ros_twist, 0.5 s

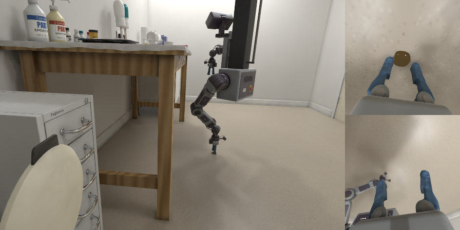R 380 -278 613, 0 0 -100, 0 -100 0, 72. L 107 45 30, 0 0 -100, -66 75 0, 37. Base. Camera -626 1457 765, 62 -74 -28, -76 -65 3

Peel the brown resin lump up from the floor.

right_twist: {linear: {x: 0.000, y: 0.000, z: 0.000}, angular: {x: 0.00, y: 0.00, z: 0.00}}
right_gripper: {position: 0.072}
left_twist: {linear: {x: 0.001, y: 0.000, z: 0.026}, angular: {x: 0.01, y: -0.01, z: 0.00}}
left_gripper: {position: 0.032}
cmd_vel: {linear: {x: 0.000, y: 0.000}, angular: {z: 0.000}}
